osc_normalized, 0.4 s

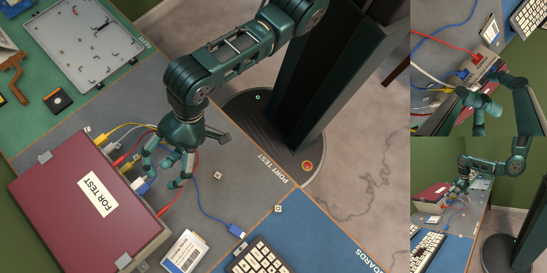R 456 110 929, 65 37 -66, 58 33 75, 40, tips 0 29 107, 24 14 152, -24 14 152. Base. Camera 444 300 1594, -15 -31 -94, -87 50 -3

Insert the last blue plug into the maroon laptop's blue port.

[-0.183, 0.285, -0.131, -0.016, 0.022, 0.811, 0.46, 0.000, 0.000, 0.000, 0.000, 0.000, 0.000, 0.000, 0.000, 0.000, 0.000, 0.000, 0.000]
